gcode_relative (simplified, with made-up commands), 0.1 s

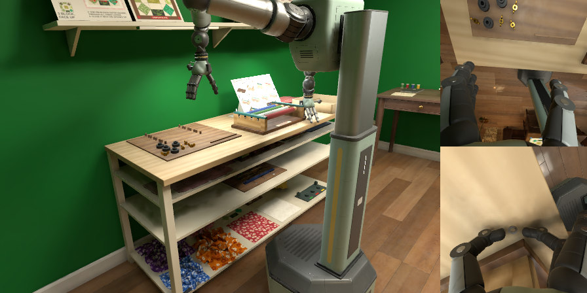R 397 -476 0, 0 0 -100, -87 49 0, 26, tips 0 -22 128, 23 102 129, 0 21 131, -23 103 129. L 427 368 293, 0 0 -100, 0 -100 0, 126, tips 0 76 145, 23 -74 147, 0 -74 147, -23 -74 147. Base. Camera -597 1185 503, 71 -62 -34, -67 -74 -5

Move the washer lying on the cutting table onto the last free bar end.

T1 G91 G1 X0.0 Y0.0 Z0.0 A0.0 B0.0 C0.0 S21.3
T1 M100 (thumb) 0.0 2.4 -0.1
T1 M100 (middle) 0.0 -2.5 -0.3
